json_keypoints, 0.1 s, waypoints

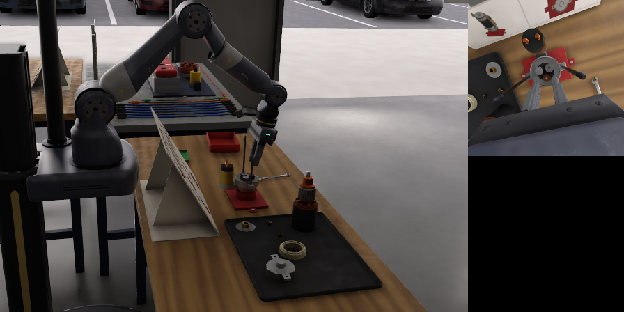R 545 -1 139, -22 1 -98, 2 100 0, 26. Base. Camera 40 -1538 783, 26 90 -36, 97 -26 4
{"arm": {"points": [571.9, -1.7, 256.5, 544.7, -24.1, 139.4, 545.8, 22.1, 139.5]}, "base": [0.0, 0.0, 0.000]}

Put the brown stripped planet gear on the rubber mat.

{"arm": {"points": [571.5, -2.1, 243.6, 545.4, -24.4, 126.3, 546.2, 21.7, 126.4]}, "base": [0.3, -0.6, 0.000]}
